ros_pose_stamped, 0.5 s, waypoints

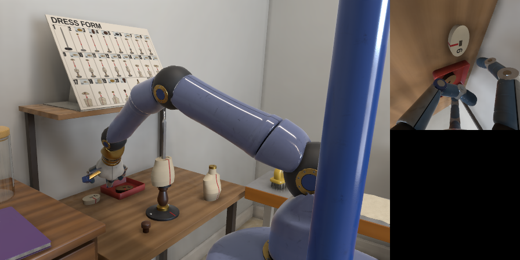R 772 104 57, 57 -13 -81, 79 -20 58, 76, tips 0 29 102, 47 27 147, -47 27 147. Base. Camera -236 502 492, 78 -59 -21, -60 -80 4
pose: {position: {x: 0.7718, y: 0.1035, z: 0.0570}, orientation: {x: 0.749, y: 0.587, z: 0.192, w: 0.239}}
gripper: {position: 0.0758}
thumb: {thumb_x: 0.0000, thumb_y: 0.0285, thumb_z: 0.1018}
index: {index_x: 0.0474, index_y: 0.0271, index_z: 0.1468}
middle: {middle_x: -0.0472, middle_y: 0.0273, middle_z: 0.1465}
base: {forward: 0.0000, left: 0.0000, turn_left: 0.000}

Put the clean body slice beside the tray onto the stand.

pose: {position: {x: 0.7507, y: 0.1620, z: 0.0490}, orientation: {x: 0.750, y: 0.586, z: 0.190, w: 0.241}}
gripper: {position: 0.0759}
thumb: {thumb_x: 0.0000, thumb_y: 0.0285, thumb_z: 0.1019}
index: {index_x: 0.0478, index_y: 0.0270, index_z: 0.1470}
middle: {middle_x: -0.0472, middle_y: 0.0274, middle_z: 0.1464}
base: {forward: 0.0002, left: 0.0001, turn_left: 0.000}
